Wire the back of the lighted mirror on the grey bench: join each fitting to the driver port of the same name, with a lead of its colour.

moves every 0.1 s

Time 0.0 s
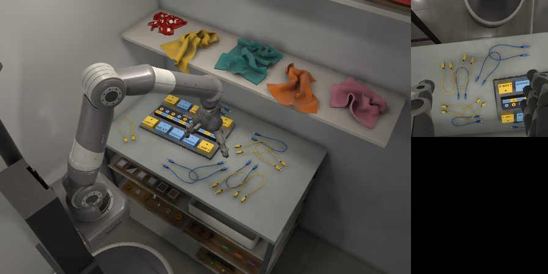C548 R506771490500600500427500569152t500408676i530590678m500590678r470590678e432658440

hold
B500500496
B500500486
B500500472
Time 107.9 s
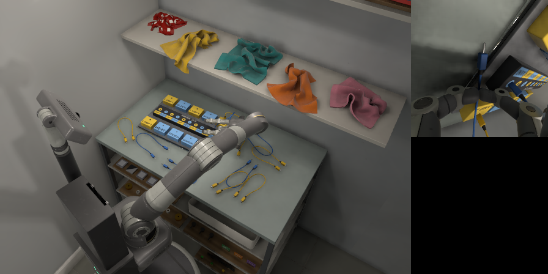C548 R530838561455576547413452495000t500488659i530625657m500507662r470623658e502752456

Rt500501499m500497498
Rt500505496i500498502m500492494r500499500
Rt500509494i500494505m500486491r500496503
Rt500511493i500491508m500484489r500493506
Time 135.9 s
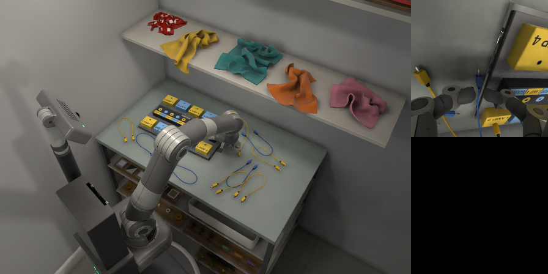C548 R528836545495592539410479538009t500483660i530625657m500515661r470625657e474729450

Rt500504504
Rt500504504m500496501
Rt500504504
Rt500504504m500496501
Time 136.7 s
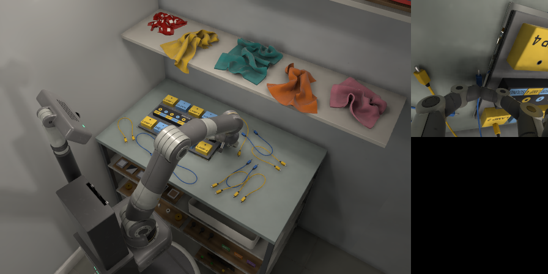C548 R528836545495592539410479538000t500491667i530625657m500510664r470625657e474729450

Rm500496501
Rm500496501
R500501500m500496501
R501504500500500502500
R501507500501500504500t500505498m500496501
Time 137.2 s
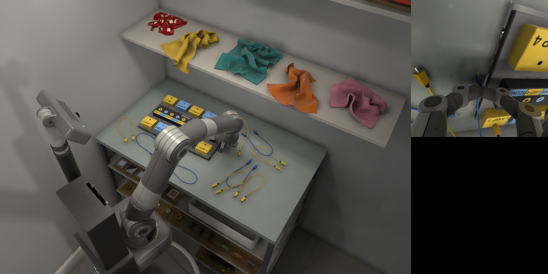C548 R528837545494592539410478538000t500492669i530625657m500511668r470625657e475730450

hold
R499502500t500503500m500496501
Rt500501502m500496501
Rt500500504m500496501
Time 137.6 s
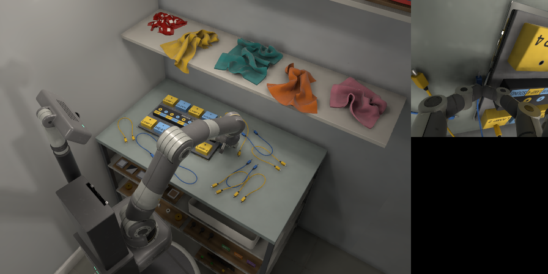C548 R528838545492591541411476538000t500494669i530625657m500513671r470625657e476730450

R500503500t500501503m500496501
Rt500501503m500496501
Rt500499504m500496501
Rt500495504m500496501
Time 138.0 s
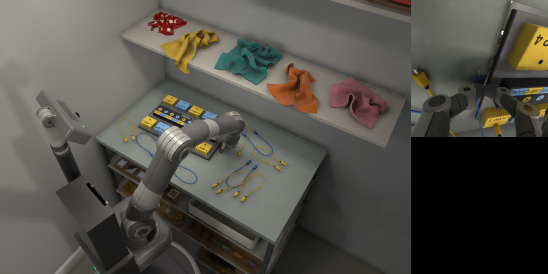C548 R528837545492591541411476538000t500496672i530625657m500515674r470625657e476730450

Rt500490505m500496501
Rt500485506
Rm500496501
R500504500t500485506
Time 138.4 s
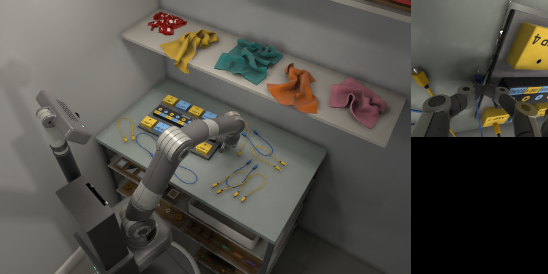C548 R528837545492591541411476537000t500494673i530625657m500514676r470625657e476730450

R500502500t500485506m500496501
R500500500497499497500t500491503m500496500
R501497497494499493500t500503499
R501498497495500494500t500508497
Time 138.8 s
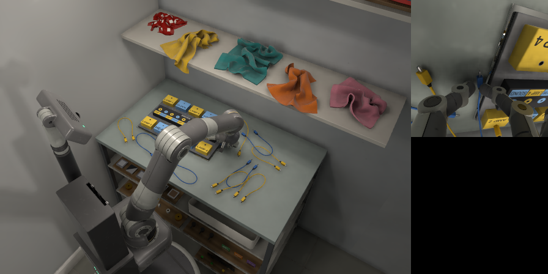C548 R528837545496593536409482538005t500481679i530625657m500509677r470625657e474730451

R501500498498500498500m500499500
Rt500505497
Rt500503498
hold
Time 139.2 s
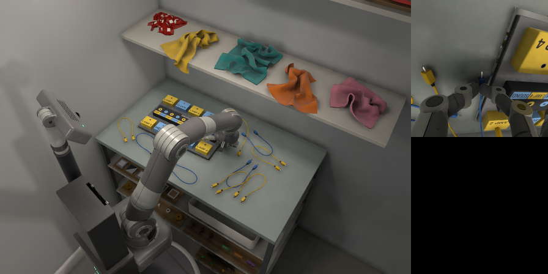C548 R529837544498594534409484538000t500488676i530625657m500509677r470625657e473729451

R499500502500499504500
R499501505500498509500
R500504504500498508500
R501505501
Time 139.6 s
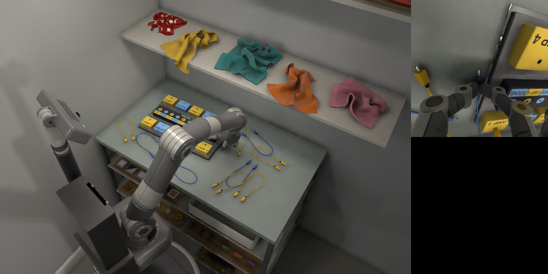C548 R528837545490593534410477536000t500488675i530625657m500509677r470625657e478732453

R501504499500500500500
R502502498499500499500
R503501497499500498500
R505501497499500497500m500497499
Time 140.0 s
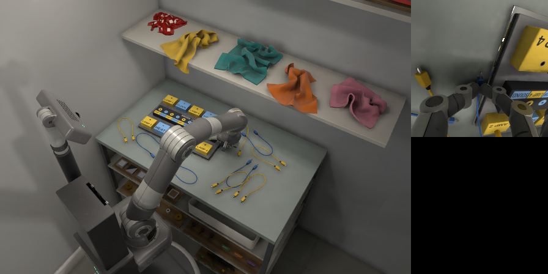C548 R529838545490594534409477536000t500488675i530625657m500510677r470625657e478732453

R506501497499500497500m500495499
R507501496499500497500m500493498
R507501495498500496500
R506501495498500496500
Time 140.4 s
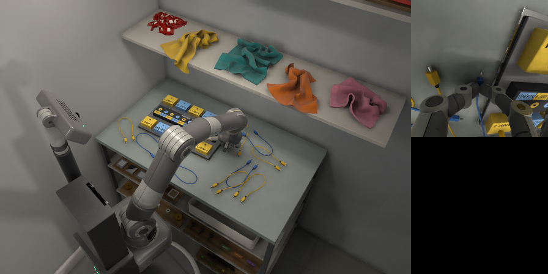C548 R531838543494595532408482536000t500488675i530625657m500509677r470625657e477732453

R504502497m500496499
hold
Rm500496498
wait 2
R500502499
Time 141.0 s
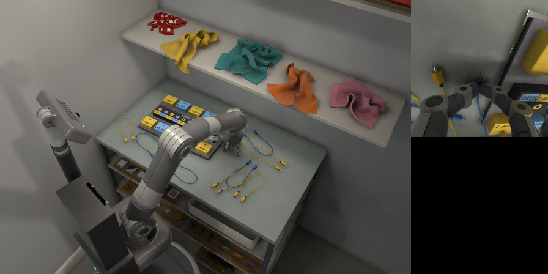C548 R532838543496595531408484536000t500488675i530625657m500509677r470625657e477731453

R498502500499500500500m500496499
R497502498498500501500
R497502495497500501500
R496502491495499502500
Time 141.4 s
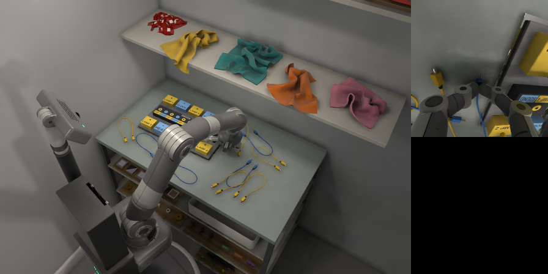C548 R531838542495596529408484536000t500488675i530625657m500508677r470625657e476731453

R495502489494499504500
R495502489493499504500
R495502489493498504500
R496501493495499503500
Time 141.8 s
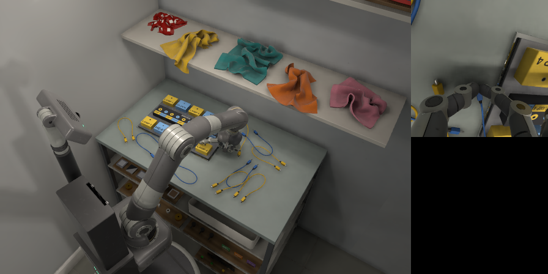C548 R529839537489597520408482536000t500488675i530625657m500508677r470625657e477732454

hold
R500500499
hold
Rt500492500m500509500
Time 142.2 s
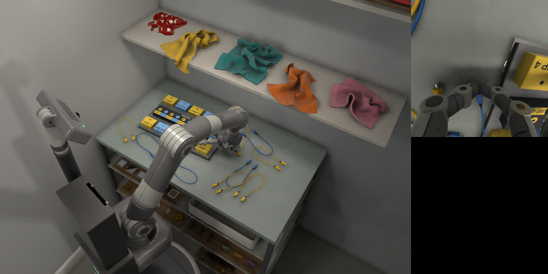C548 R529839536488598518409482536000t500488675i530625657m500508677r470625657e478732455

R500497500t500478494m500528485
R500495501501500500500t500478486m500525483
R501494505505502499500t500482483
R502494509509505497500t500493488m500500495
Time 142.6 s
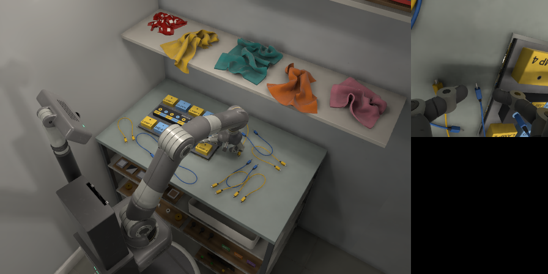C548 R529837538490597523409481538041t500467662i530625657m500532661r470625657e477732453

R502496513513507496500t500499493m500487499
R502499516515508496500t500501498m500488500
R503500514513507496500t500503501m500493500
R501500510510505496500t500505501m500495499
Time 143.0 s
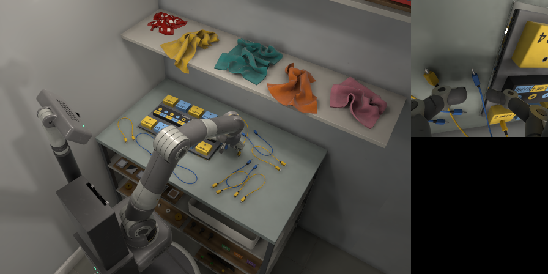C548 R530836544499591542412479543028t500469657i530625657m500520660r470625657e473729449

R501501505506503498500t500508501
R501503501t500511500m500497500
R500506500t500502500i500499501m500497499r500499501
R499506500t500501500i500500501m500499500r500499500
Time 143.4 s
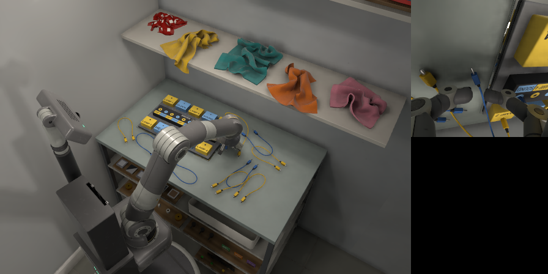C548 R531837545501589545413478544017t500477658i530625657m500516660r470624657e473728448

R500504500t500503500r500500499
R500502500t500500499m500499500r500501499
Rt500504498i500497502m500494498r500498502
Rt500501500i500501499m500499500r500501500
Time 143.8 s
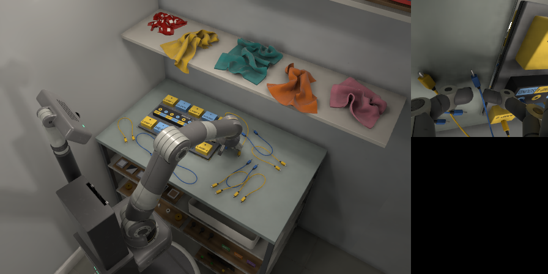C548 R531838545501589545413478544014t500478657i530623659m500515659r470624657e474729448

Rt500503499m500498499r500499501
R500503500t500502500m500501500
R500507500500501499500t500501500m500503500
R500509500t500500501i500503497m500505501r500501499
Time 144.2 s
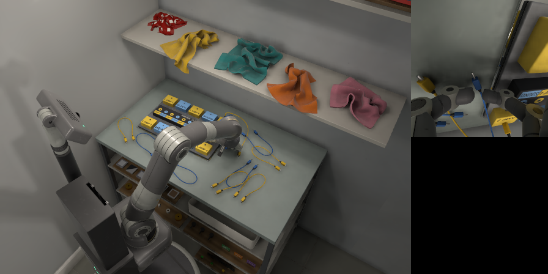C548 R531840545502589545413479545012t500480657i530623659m500515659r470623658e474729449

R500507500
R500506499
R500506500
R500504500
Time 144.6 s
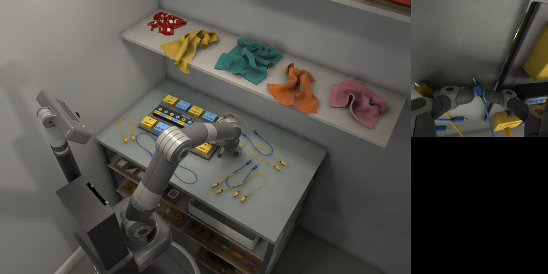C548 R531843545502589545413479545015t500480658i530622659m500518660r470624657e475730449

hold
Rt500499500
hold
Rt500502501i500503497m500498501
R500501500t500504501m500496501
Rt500504501m500495500
Rt500504501i500503497m500495500
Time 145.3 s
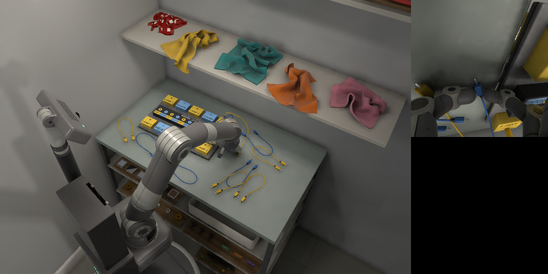C548 R531843545502589545413479545010t500482658i530622660m500516661r470624657e475730449

Rt500499500m500498499
Rt500502498i500501499m500494496r500497503
Rt500505496i500497502m500489493r500493506
Rt500507496i500494505m500488493
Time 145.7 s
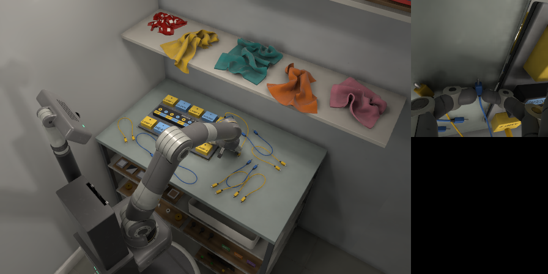C548 R531843545502589545413479545006t500484657i530619662m500513659r470622660e475730449

Rt500505497i500493506m500491495r500492506
Rt500507497i500494505m500490496r500492506
Ri500494504r500492506
R501502500500500500500i500494504m500489495r500492506
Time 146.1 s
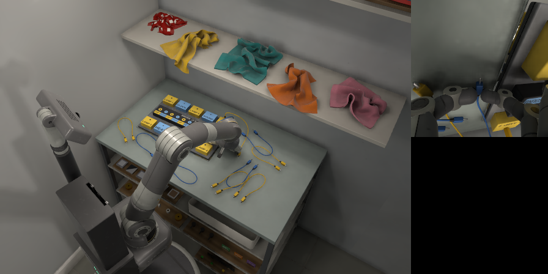C548 R530843545501589545413479545004t500484657i530613666m500512659r470616664e475730449

Rt500508496r500492505
Ri500496503m500488494r500492505
Rr500492505
R503501499
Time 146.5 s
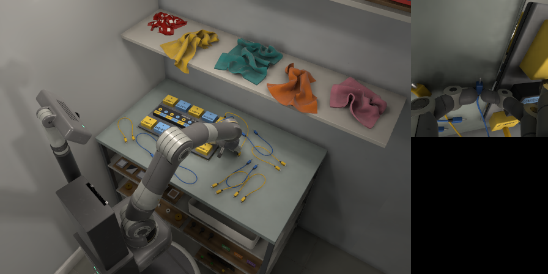C548 R530843545500589546413477544004t500485657i530611668m500512659r470613666e476730449

R503498499t500509495r500492505
R503493498499500500500
R502487497500499501500r500492505
R501482496500499503500t500509496m500487493r500492505
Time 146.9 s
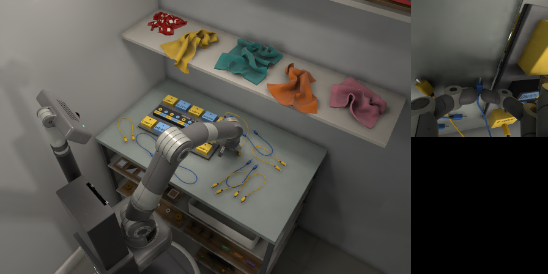C548 R530840544499589546413477543004t500485658i530608670m500512660r470607670e475729448

R500479494499498505500r500492505
R500486496499498504500r500492504
R501494498
Rt500506496m500489494r500496502
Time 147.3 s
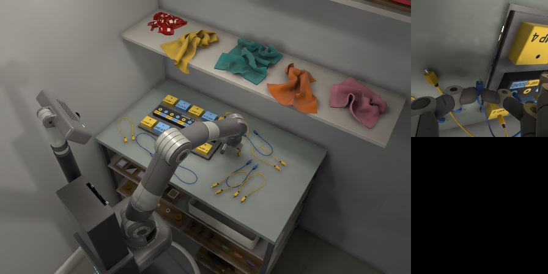C548 R530834543493589545413473542004t500485658i530608670m500512660r470597675e475729447

Rt500504498m500493497r500496502
Rr500497501
R498500496
R495500489499500501500t500505497m500492496r500499500
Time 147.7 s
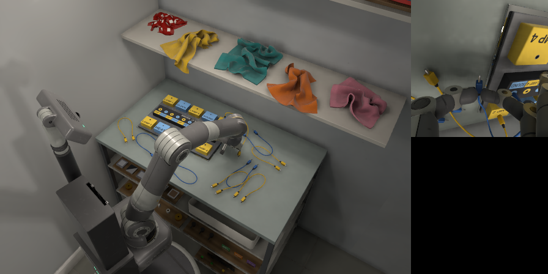C548 R530834543493589545413473541003t500485659i530608670m500512660r470595676e474728446

R490499479498499501500m500493496
R486498470497499501500
R483497464496499502500
R482499462495499502500m500492496
